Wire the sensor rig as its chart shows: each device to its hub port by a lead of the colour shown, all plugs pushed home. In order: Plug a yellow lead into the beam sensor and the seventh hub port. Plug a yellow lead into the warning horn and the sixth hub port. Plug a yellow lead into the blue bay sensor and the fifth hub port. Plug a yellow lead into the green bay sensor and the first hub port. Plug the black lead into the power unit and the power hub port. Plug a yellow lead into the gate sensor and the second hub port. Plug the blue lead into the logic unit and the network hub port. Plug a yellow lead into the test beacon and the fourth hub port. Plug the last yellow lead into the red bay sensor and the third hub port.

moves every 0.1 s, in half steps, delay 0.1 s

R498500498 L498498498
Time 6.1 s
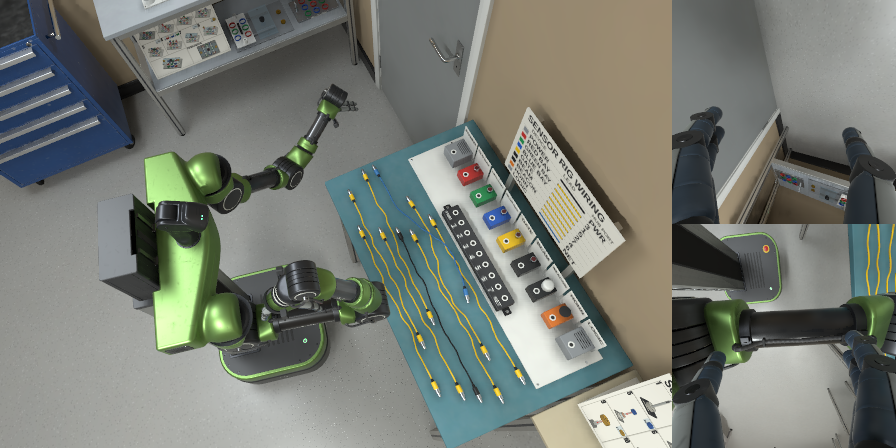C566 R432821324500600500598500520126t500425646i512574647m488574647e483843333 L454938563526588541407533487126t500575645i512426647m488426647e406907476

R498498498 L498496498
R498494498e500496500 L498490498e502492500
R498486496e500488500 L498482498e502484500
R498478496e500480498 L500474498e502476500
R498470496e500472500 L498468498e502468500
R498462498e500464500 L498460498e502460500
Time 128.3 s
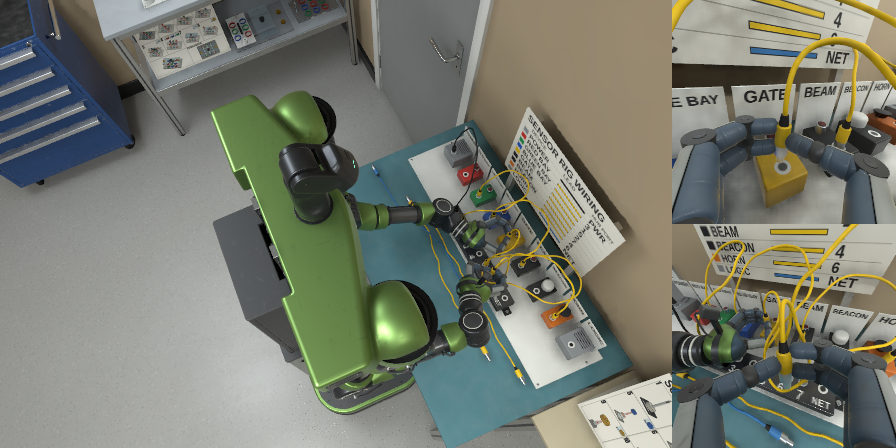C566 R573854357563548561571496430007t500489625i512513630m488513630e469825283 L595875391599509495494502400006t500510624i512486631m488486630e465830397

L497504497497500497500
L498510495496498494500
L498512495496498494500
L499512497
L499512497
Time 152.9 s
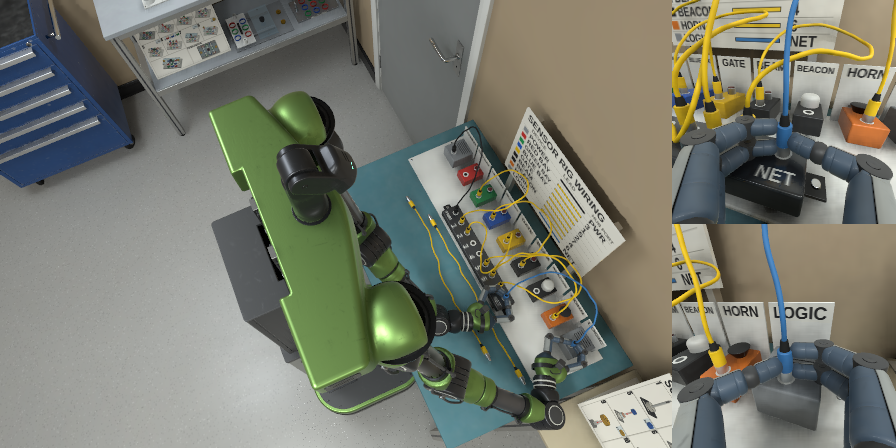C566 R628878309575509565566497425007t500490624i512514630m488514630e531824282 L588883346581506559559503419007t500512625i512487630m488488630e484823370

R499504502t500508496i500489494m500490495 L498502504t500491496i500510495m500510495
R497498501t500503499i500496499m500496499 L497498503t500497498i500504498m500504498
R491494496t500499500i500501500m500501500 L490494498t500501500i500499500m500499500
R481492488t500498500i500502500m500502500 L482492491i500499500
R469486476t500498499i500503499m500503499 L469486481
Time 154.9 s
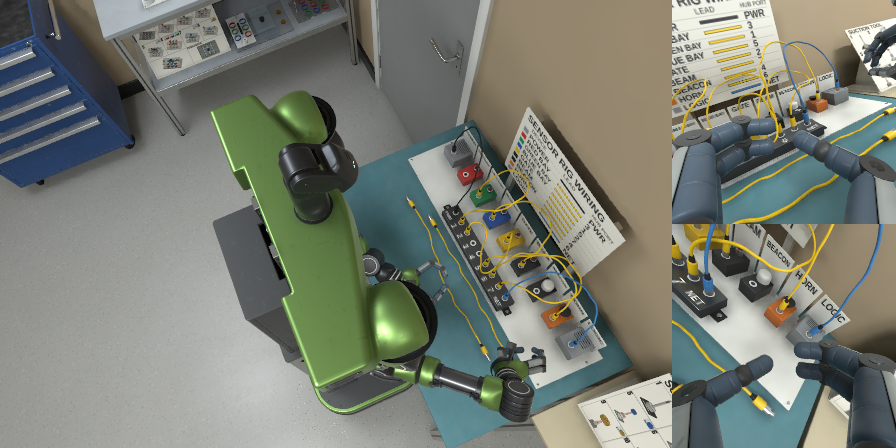C566 R590863301564560548576446465020t500481629i512518630m488518630e487829297 L541863356600501502502538408017t500518629i512483630m488484630e426821422

R430528517435476512500 L550490633545486516500
R433536516436472513500 L542494640548486524500
R437550517438470514500 L523496644549490533500
R439564516439468516500 L502498639549494539500
R451576515449470520500 L478502629546496547500
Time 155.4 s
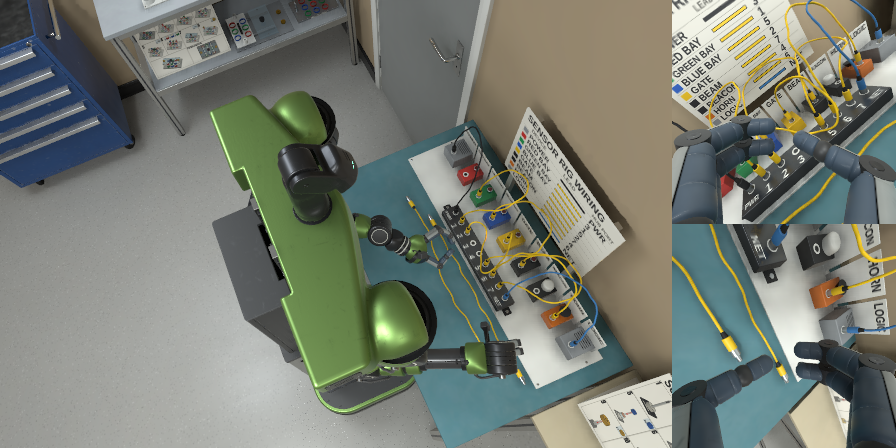C566 R575870305552582524584445507020t500481629i512518630m488518630e476827293 L548861383599513510499567426017t500518629i512483630m488484630e411818401

R464582509459476520500 L459506617543498552500
R478576506473484519500 L444510605539500557500
R488564504482490517500 L439514596535500557500
R495540502 L435518590530500560500
L433522585526498563500
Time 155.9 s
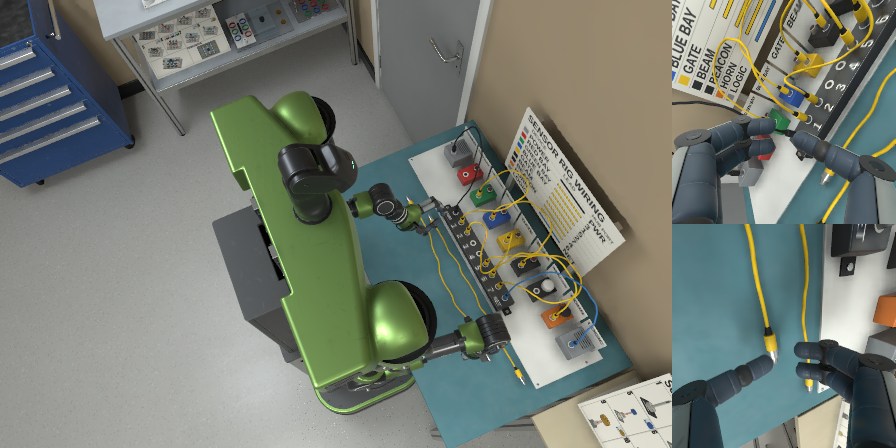C566 R568887306537593506586463534020t500481629i512518630m488518630e478828288 L540863407588543518471581449017t500518629i512483630m488484630e413819382

L424530575521496565500
L420536564514496566500
L431550563510494567500
L451562562503494566500
L478576558499494560500
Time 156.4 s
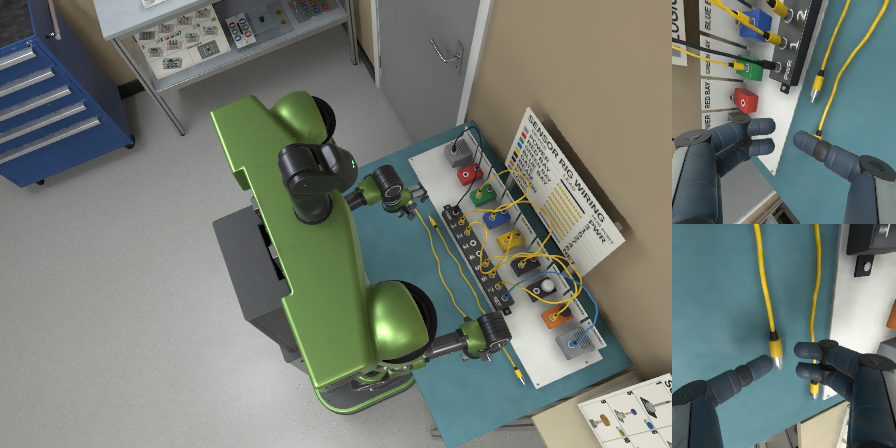C566 R567889306536593505587465536020t500481629i512518630m488518630e480828288 L524871423561575527437566459017t500518629i512483630m488484630e423823379

L498580547494496552500
L507574531493496538500
L508560518493498527500
R498500499 L501536507
L500516500
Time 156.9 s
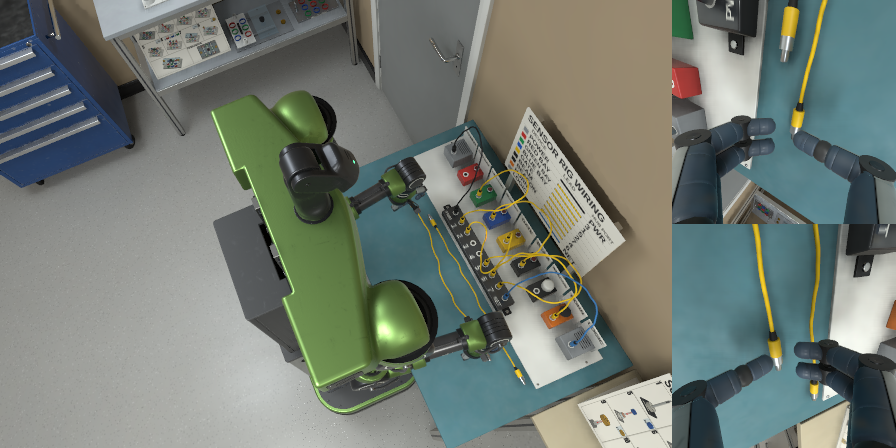C566 R568889307535593505587465536020t500481629i512518630m488518630e480828288 L521887433531592526420539455017t500518629i512483630m488484630e441829387

L499504497
hold
hold
hold
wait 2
L501500498
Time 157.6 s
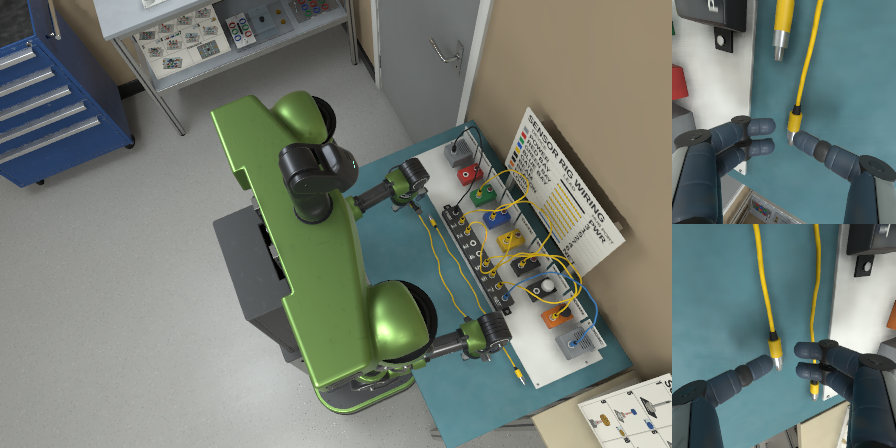C566 R568889306535593505587465536020t500481629i512518630m488518630e480828288 L521889433528593525419537455017t500518629i512483630m488484630e443829388

hold
hold
L498500499
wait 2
R499512497498500504500 L498512499498502504500t500502500i500498500m500498500
R502524494497498507500 L496524500497506507500
R502532494496498509500 L496532500496506509500m500498500
R502532496496500509500 L497532501496502509500
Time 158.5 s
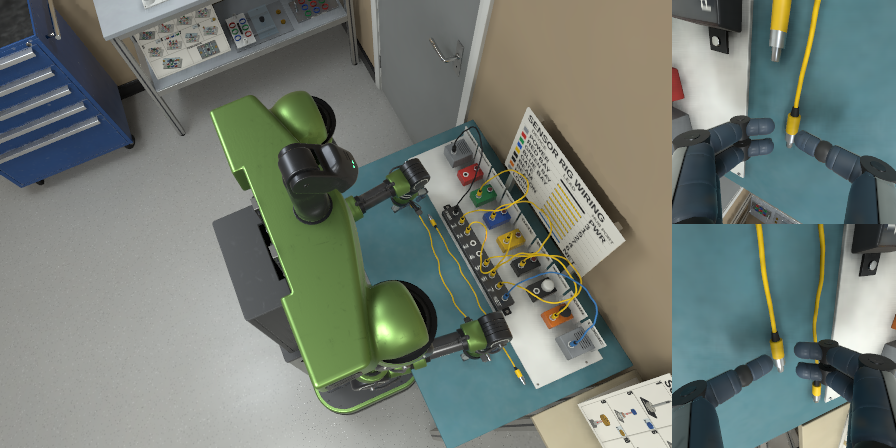C566 R568891306534594504587467536020t500481629i512518630m488518630e481828288 L521891433527593524417535456019t500519629i512482630m488483630e444829388

R500534500497500507500 L498534499497500507500
R498534499498500506500 L498534499498500506500
R498524499498500504500t500499501 L498526499
R500520500 Lt500504503
Rt500493506 Lt500506505
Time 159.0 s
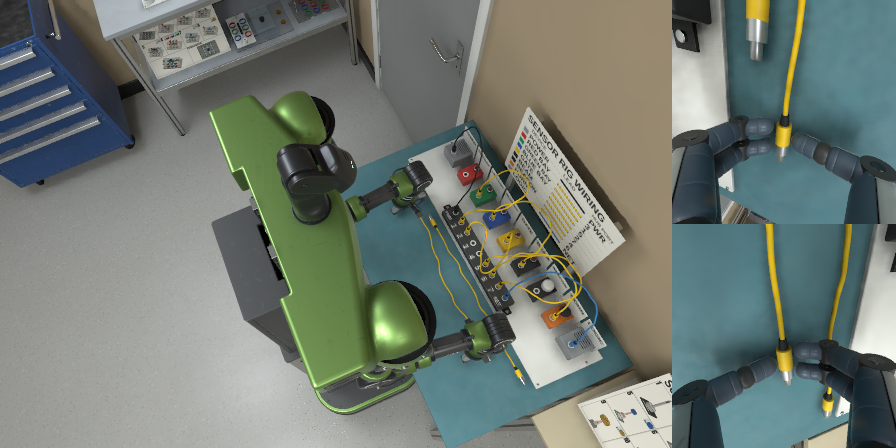C566 R567896305529596502589472537016t500486625i512518630m488518630e485829289 L520896433522595522415530456016t500515625i512482630m488482630e447829390

Rt500491507 Lt500509507
Rt500490508 Lt500510508
Rt500488509 Lt500511509
Rt500487510 Lt500513510
Rt500486510 Lt500514510
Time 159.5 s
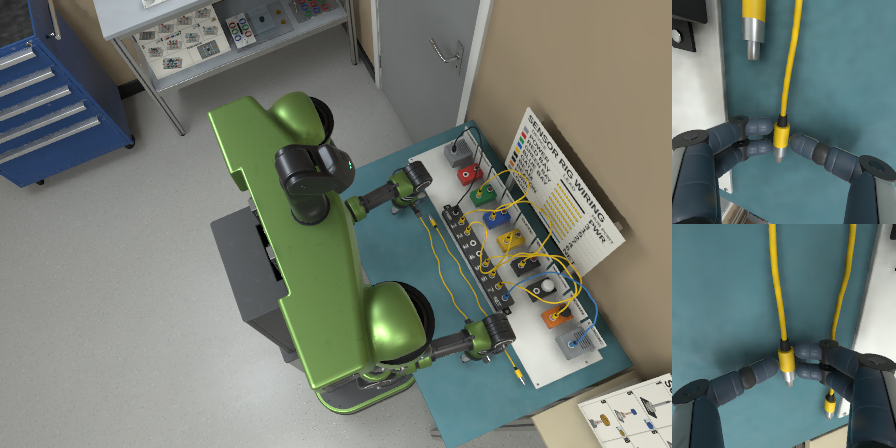C566 R567897305528596502589473537015t500486625i512518630m488518630e485829289 L520896433522595521415529456015t500514625i512482630m488482630e447830390

Rt500485510 Lt500515510
Rt500498506i500495500m500496500 L504518502t500502506i500504500m500505500
Rt500500504 L504520502t500500504
Rt500500504m500496501 L504522502t500500503i500504500m500505500
Rt500497503i500498499m500498499 L506518502t500503503i500502499m500502499
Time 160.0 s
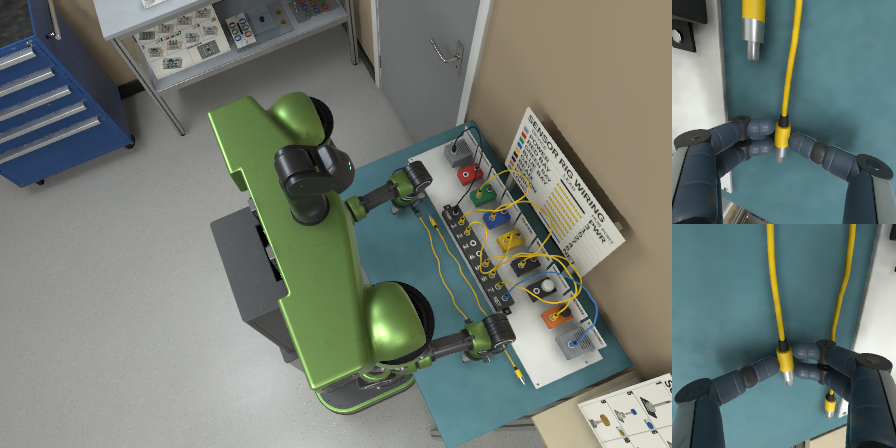C566 R567897305528596502589473537010t500488625i512515631m488516630e485829289 L520897432522595521415529456010t500511625i512484630m488484631e447830390

Rt500503499i500492496m500493496 Lt500497499i500507496m500508496
Rt500509495i500487493m500488493 Lt500491496i500512493m500513493
Rt500511494i500486493m500486493 Lt500490495i500514493m500515492
Lm500514493
R501506503 L502510501
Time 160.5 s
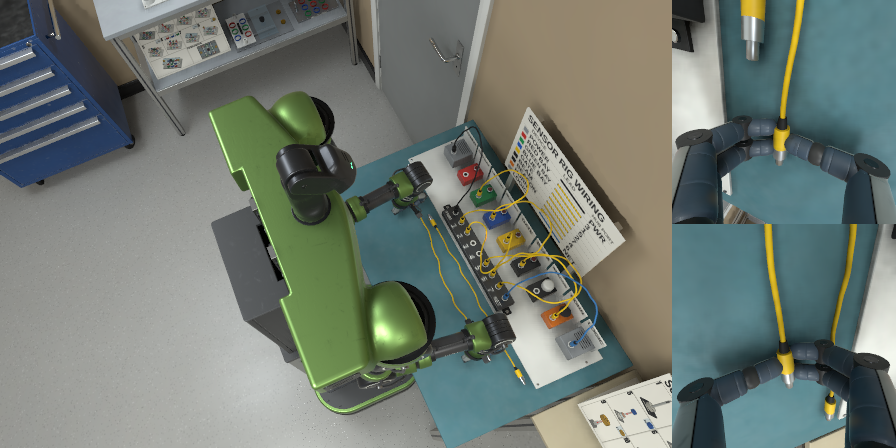C566 R567897305528596502589473537007t500490623i512514629m488515629e485829289 L520897433522595522415530456007t500509622i512485629m488485630e447830390

R500496504503504497500 L503498499500496496500
R500482506507510492500 L502484494499492491500
R499458508512516487500 L504460491499486482500
R494434510516522483500t500512494i500486492 L503434488499480476500t500489495i500513493m500514493
R488410513522530479500 L501410481498474469500
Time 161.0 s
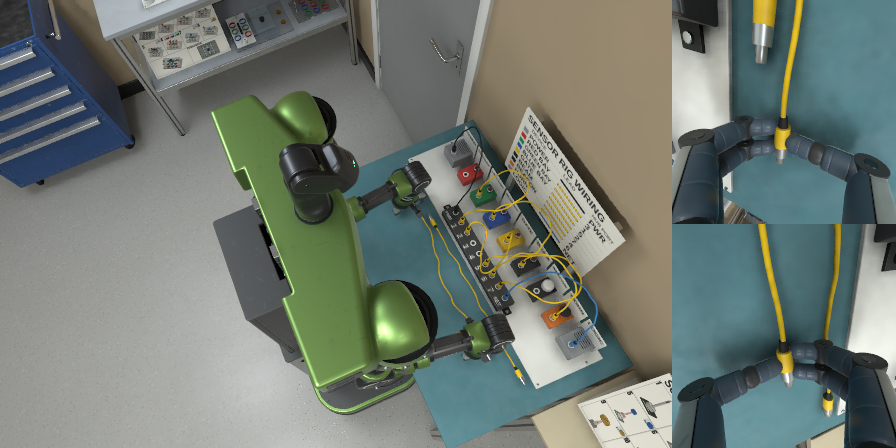C566 R568895307532595504589469532007t500490624i512514630m488514630e482829289 L521895432526594522418533453007t500510624i512486630m488486630e445829389

R489394517529536477500 L504394476495470465500
R501386524533540477500 L507386468492468462500
R517386533536540480500 L511386463487466462500
R526390541539540484500 L515390459483466463500
R528396544542540487500 L519394454479468466500
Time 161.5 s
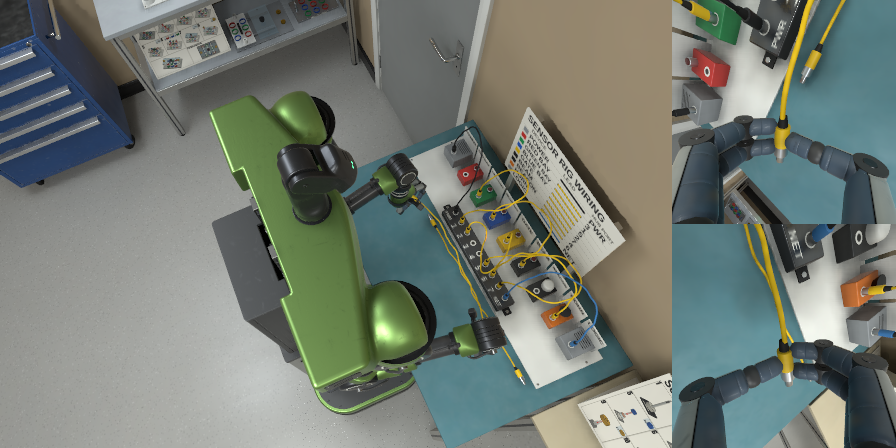C566 R568873311548587512587451501007t500490625i512514631m488515630e473826288 L523874427543587526441549436007t500509624i512485630m488486631e434827383

R521404543543538494500 L523402444474470468500
R514414540546536499500 L524412436468470472500
R502428538546534508500 L528428427463472479500
R496444537546532514500 L533446420457476483500
R493462534546528521500 L537464416454480486500
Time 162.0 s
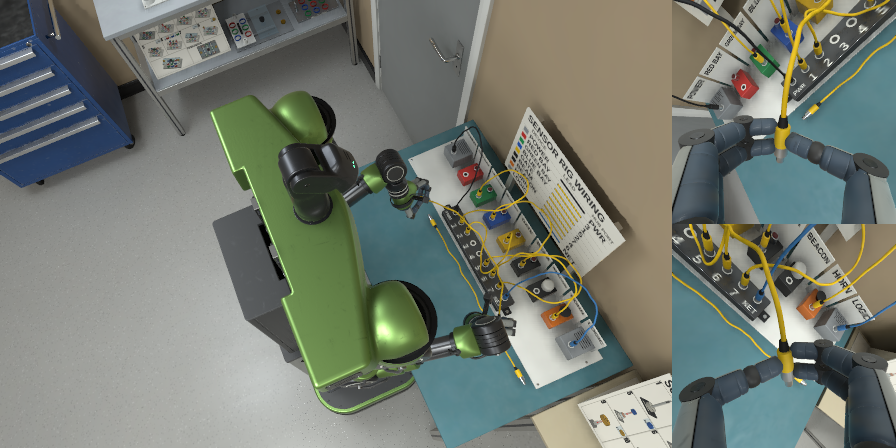C566 R572853320556580523580454462007t500490625i512514631m488515630e474827289 L528853415555580522469544416007t500509624i512485630m488486631e429825381

R492476529546522525500 L541476415450482486500
R495488524545516523500 L544490419447484483500
R498498516544510518500 L546500424446486478500
R503506508543504511500 L545512432449490471500
R509514499544500503500 L546520441454490464500t500488493
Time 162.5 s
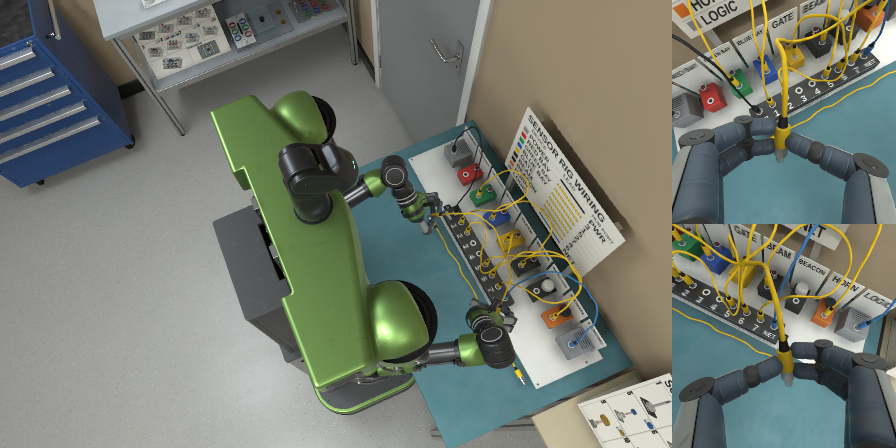C566 R571848327548578540577484438007t500490625i512514631m488515630e475827293 L537848397562578502485514402007t500509624i512485630m488486631e427825384

R529522497542494491500 L546528452462490454500
R551530497542488482500 L544536460471488449500
R571538501543484474500 L547544470483486446500
R582544505543482470500 L550552473494484446500
R589552515543482468500 L554560479502484447500
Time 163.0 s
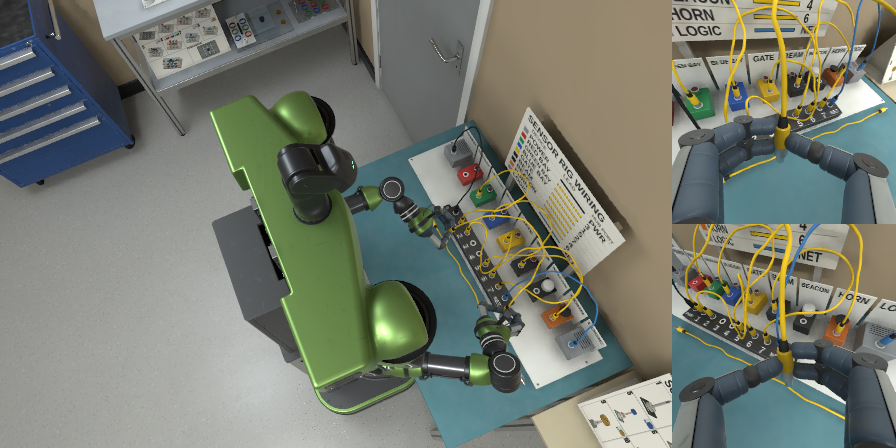C566 R578852327549559565580499440007t500490625i512514631m488515630e481829296 L548853386584554489493491401007t500509624i512485630m488486631e420822383

R592558529543484468500 L558568480510486450500
R593564547543488470500 L564574485514486456500
R589568562538492475500 L567576489515488463500
R577564570532496481500 L563572493514490471500
R564558570523498486500 L555562497511492479500
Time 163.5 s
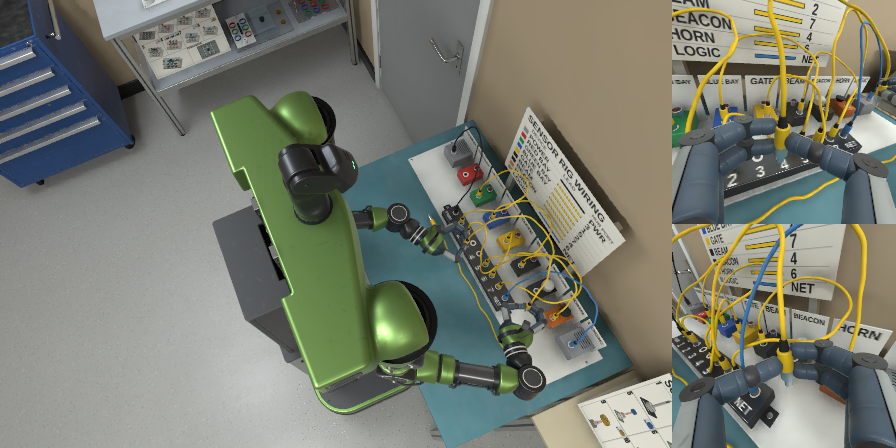C566 R598864335550523584586498449007t500490625i512514631m488515630e503830292 L561865382597522500501497400007t500509624i512485630m488486631e426825392

R547548565515500491500 L546550499509494484500
R536538556507502494500t500512493i500485492m500486492 L535540499506496490500
R525528545503502497500 L526530500503498493500
R517520533 L518522499502498494500
R509512521 L511512500
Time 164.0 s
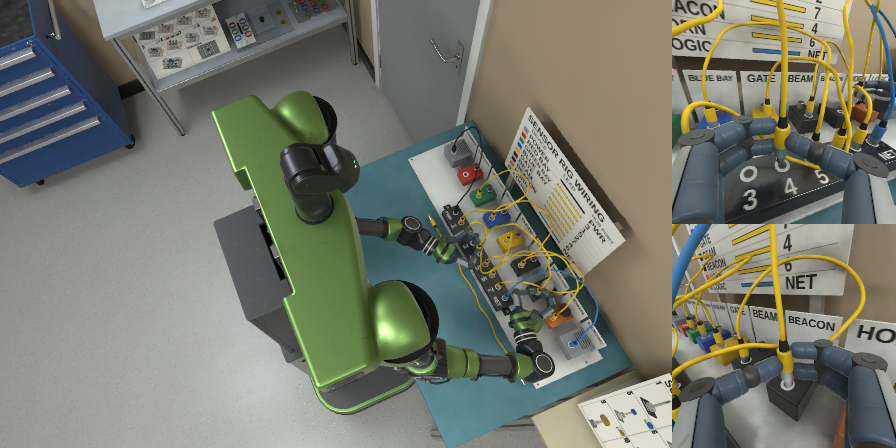C566 R609874348551509586586498449007t500490625i512514631m488514630e519828292 L571876382599510505505502400007t500509624i512485630m488486631e439829394

hold
hold
hold
hold
hold
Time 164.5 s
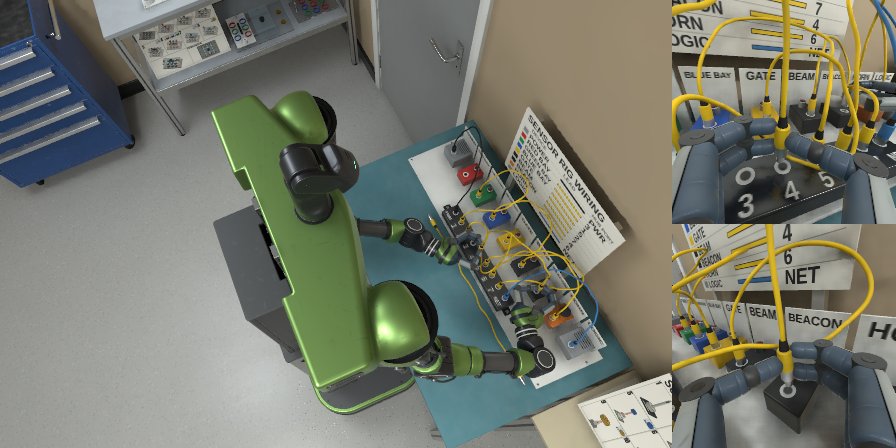C566 R610875350551509586586498449007t500490625i512514631m488514630e522827293 L573878382599509506506503400007t500509624i512485630m488486631e442829395

hold
R499504502504502502500 L500502496
R499508502505502504500 L499506493500502500500
R499512502 L499510493
R499512502503500503500 L499510497
R499512502 L498512499
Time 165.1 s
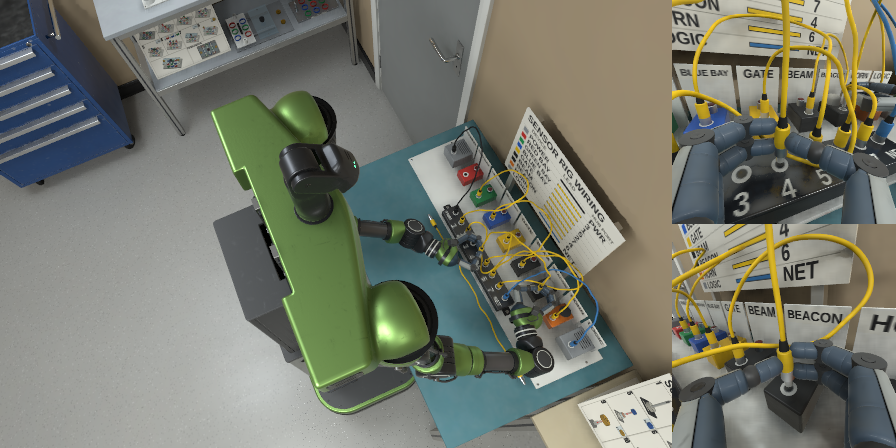C566 R611877351551508585586500448007t500490625i512514631m488514630e523827293 L573879381599509505505503400007t500509624i512485630m488486631e442829395

R497512501 L497512501
R498508499
L498504499
hold
hold
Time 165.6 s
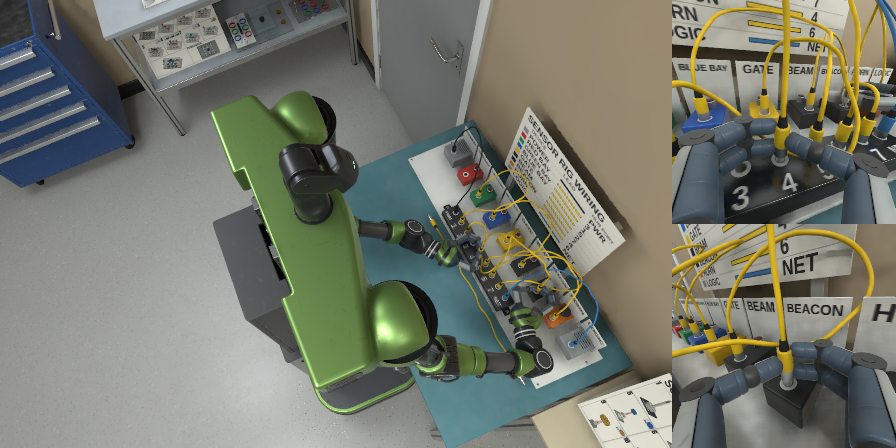C566 R611879351551508586586501449007t500490625i512514631m488514630e525826293 L573881381599509505505503400007t500509624i512485630m488486631e444829395

hold
R499506502 L498506499
R499510502 L498510499
R497516501 L498514499
R500516500 L500518500
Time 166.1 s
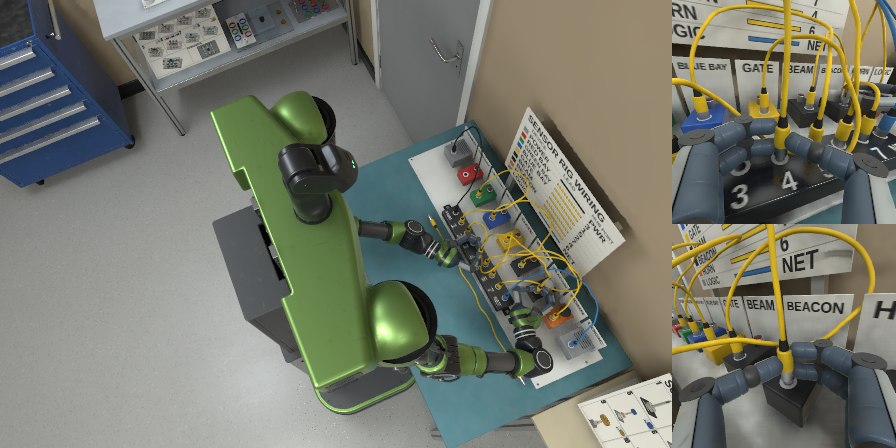C566 R611880351551508586586501449007t500490625i512514631m488514630e526826293 L573881381599509505505503400007t500509624i512485630m488486631e444829395

R498518499 L500518500
R500518500 L500520500
R499518502
hold
hold
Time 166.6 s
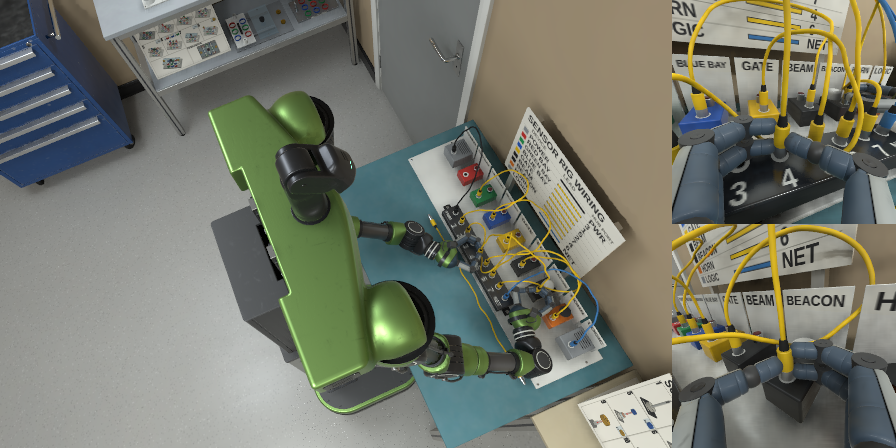C566 R610881351551508586586501449007t500490625i512514631m488514630e529825293 L573882381600508505505503400006t500509624i512485630m488485631e446829395

hold
L499516502
R499508502 L499518502
R499500502 L499522502
R499498502
L500520500
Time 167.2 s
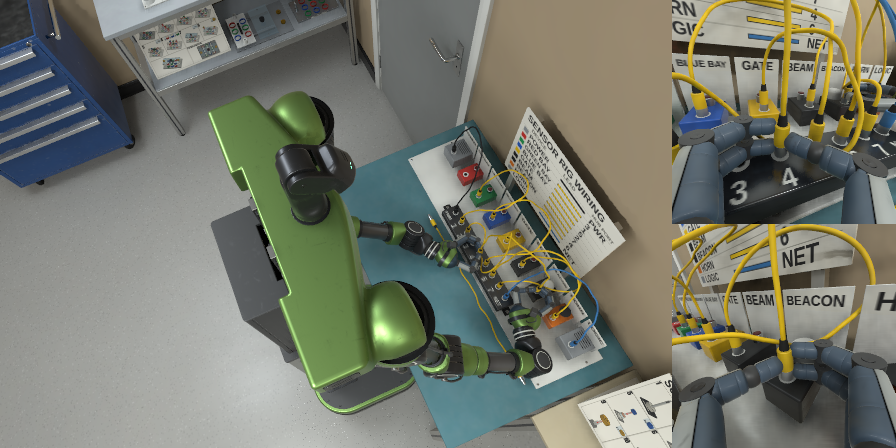C566 R610881351551508586586501449007t500490625i512514631m488514630e529825293 L573883381600508505505503400006t500509624i512485630m488485631e446830395

hold
hold
L500510500t500493496i500511494m500511494
L500506500t500497498i500504498m500504498
Lt500501500i500499500m500499500
L502504501t500502500i500498500m500498500
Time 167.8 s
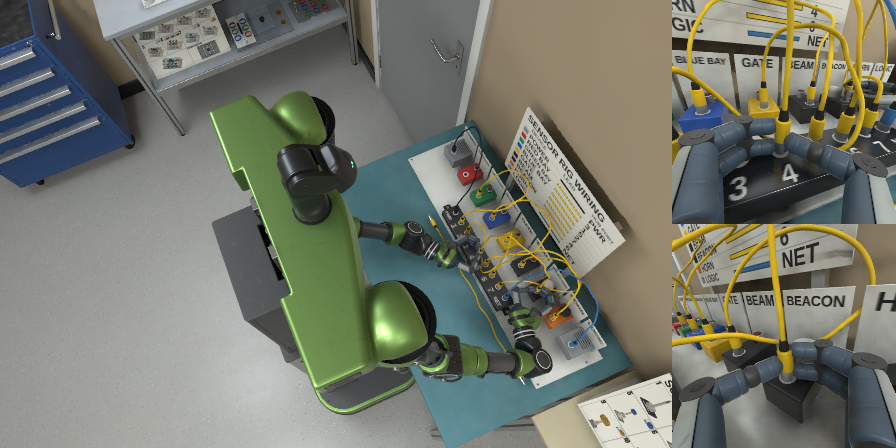C566 R610881351551508586586501449007t500491625i512514631m488514630e528826293 L573883381599509505505503400006t500508624i512485630m488485631e445830395

L503498503503500499500t500504501i500497500m500497500
L503490503504500500500
L503484503507500499500
L503480503507500499500
L501484503
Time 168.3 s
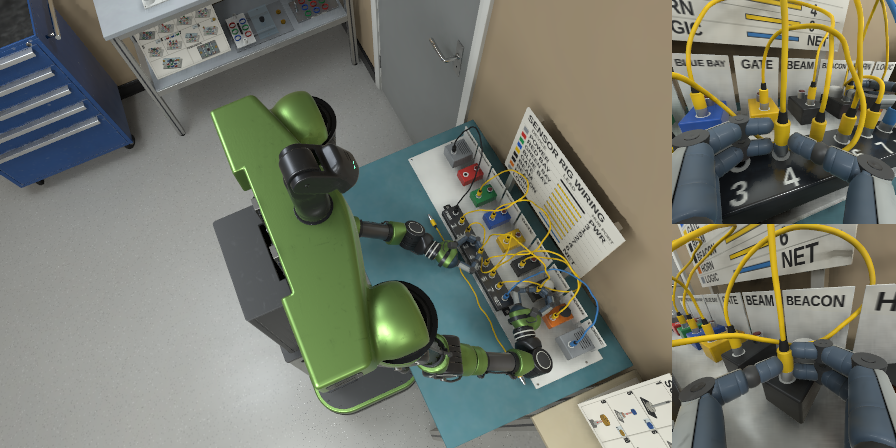C566 R611881351551508586586501449007t500491625i512514631m488514630e527826293 L573883381599509505505505400013t500512624i512482631m488482631e445830395

hold
hold
hold
hold
Lt500506505i500505500m500505500
hold
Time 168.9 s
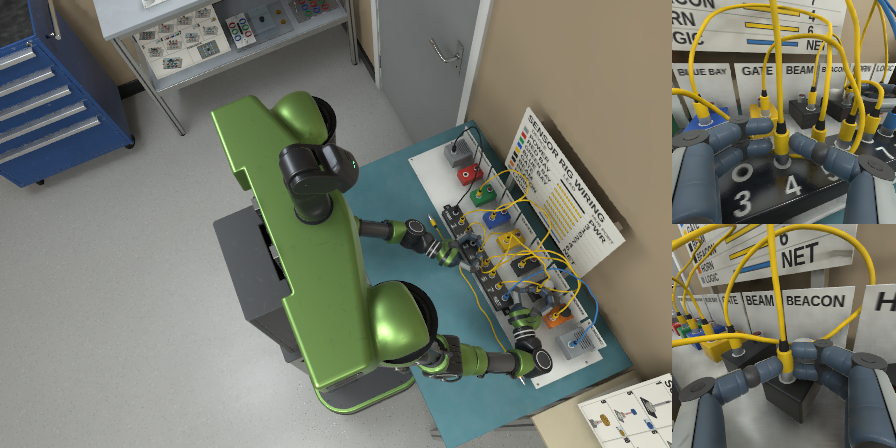C566 R611881351551508586586501449007t500491625i512514631m488514630e527826293 L574881381600508505505508400014t500513625i512481631m488482631e444829395

Li500505500m500505500
Li500505500m500505500
Lt500498499i500501499m500501499
Lt500492496i500505497m500505497
Lt500486491i500509494m500509494
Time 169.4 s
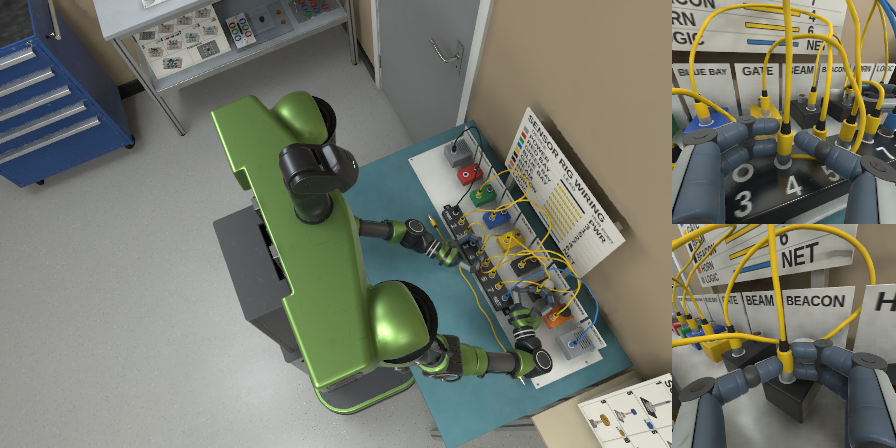C566 R611881351551508586586501449007t500491625i512514631m488514630e527826293 L574881382600508505505507400013t500517629i512487630m488487631e444829395

Lt500486491i500510494m500511494
Lt500489493
Lt500488492i500510494m500512493
Li500511494
Lt500486492i500512494m500514493
hold
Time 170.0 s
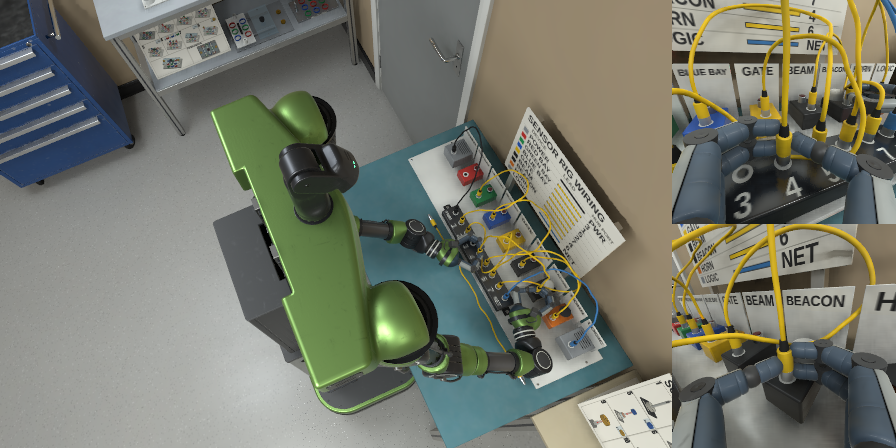C566 R611881351551508586586501449007t500491625i512514631m488514630e527826293 L574881382600508505505508400007t500513626i512489629m488489629e444829395

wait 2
L497502501
L497508501
L498512499
L496516498
L496518500
L496518500499500502500
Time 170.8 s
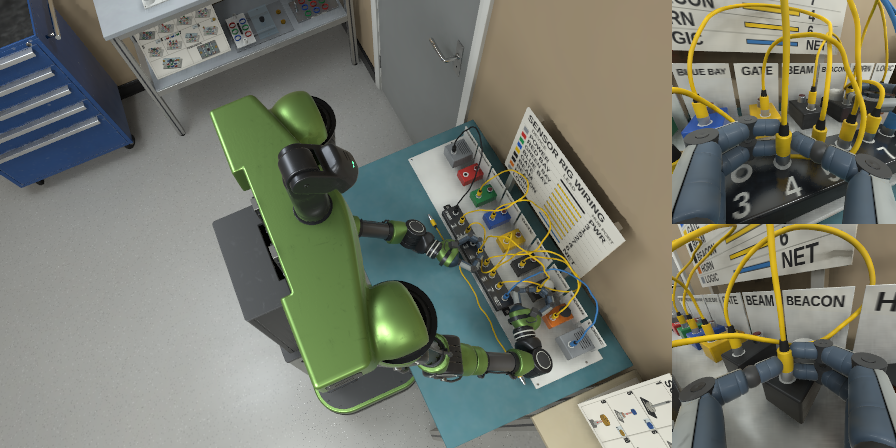C566 R611881351551508586586501449007t500491625i512514631m488514630e528826293 L574881381600508505505508400007t500512626i512489629m488488630e445829395

hold
hold
L495520502
L496520500
hold
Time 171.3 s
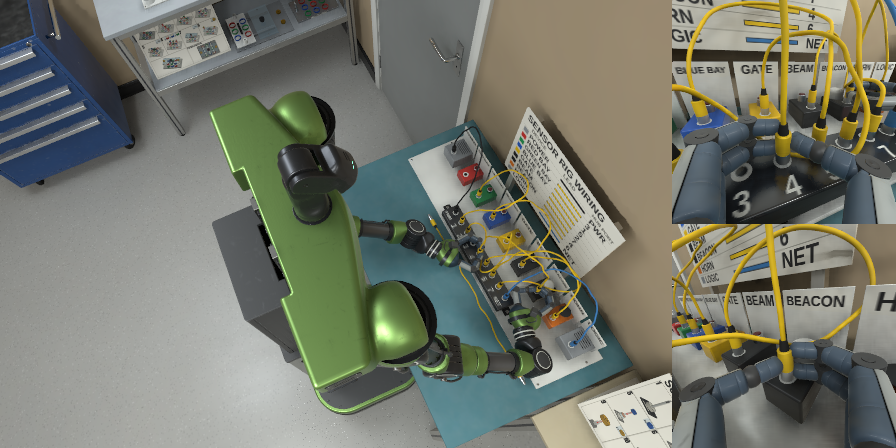C566 R610881351551508586586501449007t500491625i512514631m488514630e528826293 L574882382600508505504508400006t500512626i512489630m488488630e445829395

L496516500t500486491i500514492
hold
hold
hold
Ri500485491 L493506501i500514492
R500498500t500507497i500489494m500490495 L491496501t500491495i500509495m500510495
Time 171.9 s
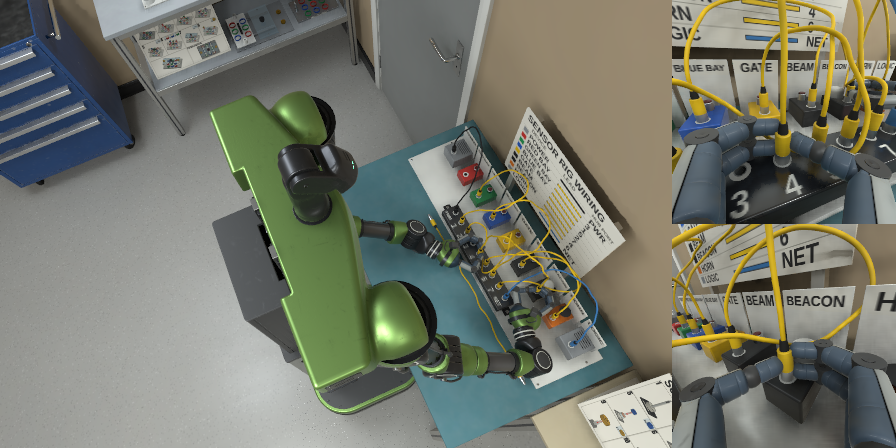C566 R610881351551508586586501449007t500491625i512514631m488514630e528826293 L575882381600508505504508400006t500512626i512488630m488488630e446830395

R497490497t500498502i500498497m500498498 L483494500t500500501i500500498m500500498
R493480491t500491504i500504499m500503500 L472490499t500507503i500494500m500494500
R485464479501500498500t500490504i500505499m500504500 L456486497t500507503i500493500m500494500
R476454469t500491504m500505501 L441478497t500507502i500494500m500494500
R467448454t500496502m500502501 L432466496t500503501i500497501m500497501
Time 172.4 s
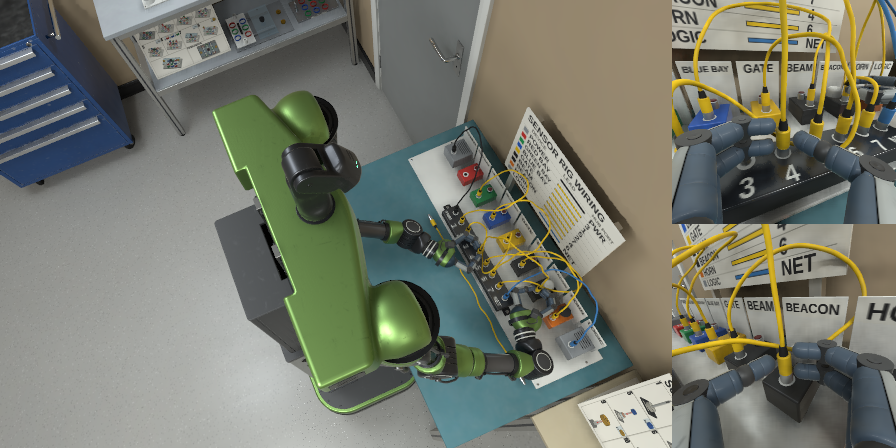C566 R610878349551508586586501449019t500482629i512517630m488517630e524827293 L570881381599509505504507400018t500518629i512483630m488483630e441829395

R461446441501502498500t500500501 L424454497501500498500m500499500
R453444425501504498500t500501499 L413446497504504500500t500499500i500501500
R446444411497504497500 L403438499508508501500m500501500
R442446399480504490500i500499500 L409434517520514504500
R444450393464504483500 L430436540532518507500
